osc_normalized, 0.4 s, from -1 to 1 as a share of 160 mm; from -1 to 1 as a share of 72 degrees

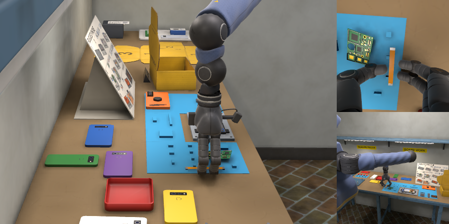R 700 -94 3, 0 0 -100, -27 96 0, 23, tips 0 -24 159, 15 22 160, -15 21 160. Base. Camera 514 1229 622, 20 -92 -33, -97 -22 3

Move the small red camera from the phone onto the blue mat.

[-0.002, -0.001, 0.061, 0.000, 0.000, 0.000, 0.82, 0.000, 0.023, -0.014, 0.000, -0.018, -0.009, 0.000, -0.018, -0.007, 0.000, 0.000, 0.000]
